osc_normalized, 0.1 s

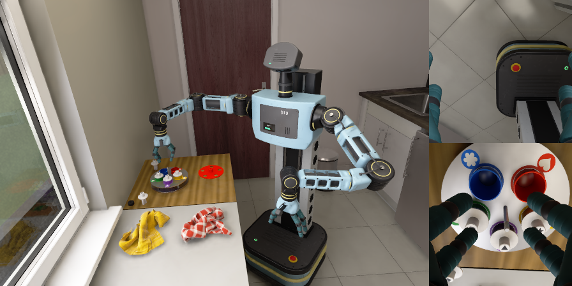R 433 -481 845, 0 1 -100, -72 69 1, 46, tips 19 -31 131, 19 31 131, -19 30 131, -19 -30 131. L 390 197 718, 0 0 -100, 0 -100 0, 112, tips 19 66 131, 19 -66 131, -19 -66 131, -19 66 131. Base. Camera 1186 568 1493, -67 -61 -42, -65 76 -8

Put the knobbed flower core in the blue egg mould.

[-0.016, -0.157, -0.029, 0.006, 0.000, -0.106, 0.16, 0.000, 0.000, 0.000, 0.000, 0.000, 0.000, 0.000, 0.000, 0.000, 0.000, -0.007, 0.004, 0.000, 0.000, 0.000, 0.000, 0.000, 0.000, -1.00, 0.000, 0.000, 0.000, 0.000, 0.000, 0.000, 0.000, 0.000, 0.000, 0.000, 0.000, 0.000, 0.000, 0.000, 0.000]
